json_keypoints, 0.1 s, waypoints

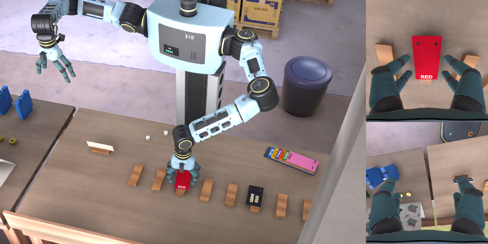R 388 -414 265, 0 0 -100, 0 100 0, 112, tips 19 -66 131, 19 66 131, -19 66 131, -19 -66 131. L 494 166 30, 0 0 -100, -26 96 1, 63, tips 19 40 131, 19 -40 131, -19 -40 131, -19 40 131. Base. Camera 1420 551 1352, -64 -27 -72, -39 92 0
{"right": {"points": [388.4, -414.4, 384.9, 388.2, -480.0, 264.8, 388.2, -348.4, 265.0], "thumb": [18.6, -65.8, 131.2], "index": [18.6, 65.7, 131.2], "middle": [-18.6, 65.7, 131.2], "ring": [-18.6, -65.7, 131.2]}, "left": {"points": [494.9, 165.7, 150.3, 483.3, 206.5, 30.5, 505.3, 126.0, 30.1], "thumb": [18.6, 39.8, 131.2], "index": [18.6, -39.9, 131.0], "middle": [-18.6, -39.8, 131.1], "ring": [-18.6, 39.8, 131.2]}, "base": [0.0, 0.0, 0.000]}

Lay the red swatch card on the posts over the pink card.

{"right": {"points": [388.5, -413.8, 384.7, 388.4, -479.6, 264.7, 388.4, -347.9, 264.8]}, "left": {"points": [496.4, 165.8, 143.6, 485.1, 205.9, 23.8, 506.7, 126.9, 23.4], "thumb": [18.6, 39.7, 131.2], "index": [18.6, -37.4, 131.1], "middle": [-18.6, -37.3, 131.1], "ring": [-18.6, 37.3, 131.2]}, "base": [0.0, -0.6, -0.001]}
